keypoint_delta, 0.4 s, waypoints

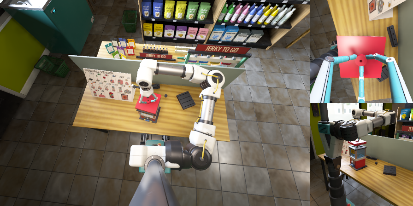R -50 785 325, 1 100 0, 72 0 69, 31, tips 0 -22 199, 17 11 199, -20 12 199. Base. Camera 1126, 0 93 36, 100 0 0

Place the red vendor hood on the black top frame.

R500510502510500509487501489t500518495i479485491m524486491 B500500500
